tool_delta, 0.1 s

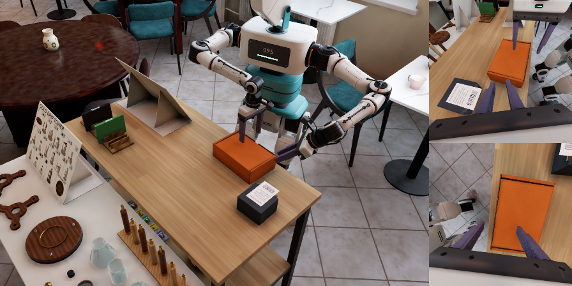R 167 1029 1285, 0 100 0, -76 0 -65, 92. L 268 987 1094, -61 74 30, 42 -2 91, 30. Base. Camera 1943, 0 64 77, 100 -1 0

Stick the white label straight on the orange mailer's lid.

L492491497498517468500 B500500500
